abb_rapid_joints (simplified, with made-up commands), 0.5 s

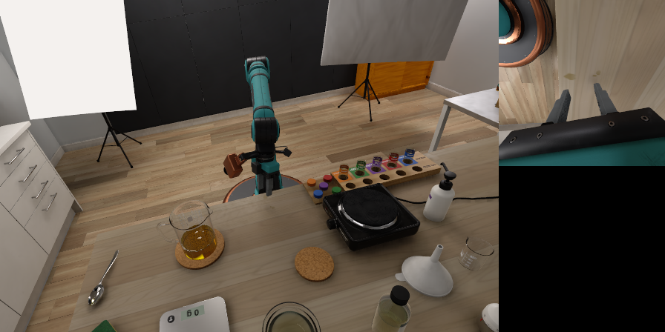R joints 16 -21 119 -6 72 60, 458 -135 959, 14 -14 -98, 96 27 10, 44. Base. Camera 1167 -327 1603, -79 17 -59, 28 95 -12
MoveAbsJ [15.8,-20.9,119.0,-5.9,72.0,60.4], v10, fine, tool0;
g_MoveTo 44.5;
Set_base [0.0,0.0,0.0];

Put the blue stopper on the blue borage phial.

MoveAbsJ [-1.0,-14.9,113.8,-2.0,79.5,90.0], v300, fine, tool0;
Set_base [0.0,0.2,0.0];
